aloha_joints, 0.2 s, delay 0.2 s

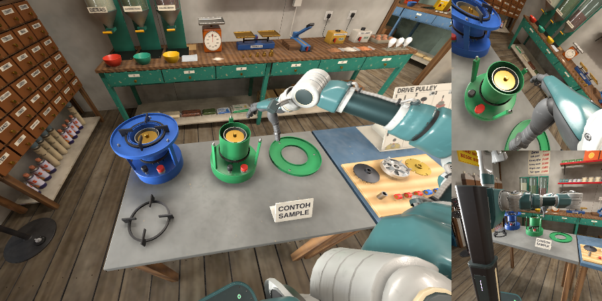R joints 108 85 -108 112 80 -53 20, 509 -340 240, 2 2 -100, 98 20 3, 96, tips 15 -27 115, 21 120 115, 4 121 116, -13 121 113, -28 117 92. Torso joints 744. Base. Head -23 48. Camera 125 -37 643, 62 -26 -74, -39 -92 0
[1.888, 1.481, -1.876, 1.956, 1.401, -0.923, 0.345, 1.00, 0.015, -0.027, 0.115, 0.021, 0.120, 0.115, 0.004, 0.121, 0.116, -0.013, 0.121, 0.113, -0.028, 0.117, 0.092, 0.744, 0.000, 0.000, 0.000, -0.400, 0.837]

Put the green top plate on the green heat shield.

[1.800, 1.659, -1.905, 1.985, 1.235, -0.870, 0.468, 1.00, 0.015, -0.027, 0.115, 0.021, 0.120, 0.115, 0.004, 0.121, 0.116, -0.013, 0.121, 0.112, -0.028, 0.116, 0.092, 0.744, 0.000, 0.000, 0.000, -0.400, 0.837]
